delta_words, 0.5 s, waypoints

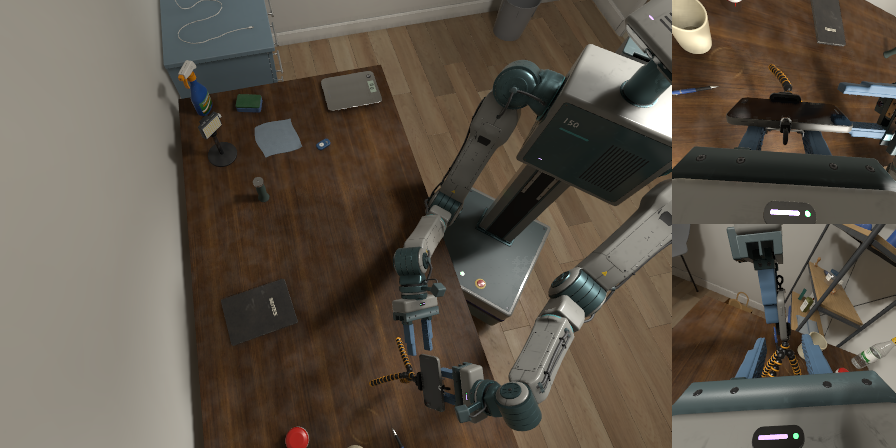R 198 1008 127, 9 36 -93, -82 -50 -28, 45. L 233 1024 50, -56 79 24, -10 -36 93, 42. Camera 1264, -1 91 41, 100 1 0

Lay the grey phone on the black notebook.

R left 1 up 13 away 25 tipaway 6 cw 5 tipright 16 open 19 L left 1 down 2 near 5 tipnear 9 cw 11 tipleft 4 close 10
